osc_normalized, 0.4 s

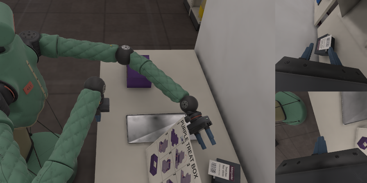R 540 -195 187, 0 0 -100, 99 12 0, 0. L 1057 -265 148, 42 -83 -35, -49 12 -86, 50. Base. Camera 728 -913 1103, -1 71 -71, 100 6 5

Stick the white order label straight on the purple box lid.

[0.001, -0.002, -0.001, 0.000, 0.000, 0.000, 1.00, 0.031, -0.153, -0.208, -0.001, 0.002, -0.002, 0.02, 0.000, -0.001, -0.002]
